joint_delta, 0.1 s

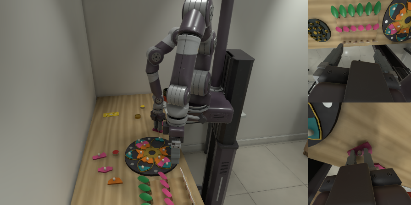R joints -16 34 82 76 0 -11 -35, 248 -135 824, -1 0 -100, 78 -63 0, 26. L joints 70 -11 46 121 0 25 -70, 141 408 1097, 0 0 -100, 0 -100 0, 94. Torso joints 863. Base. Camera 161 970 1574, 9 -89 -45, -99 -10 0

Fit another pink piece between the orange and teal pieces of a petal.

R502505500495500500498479 L500500500500500500501500 B500500500
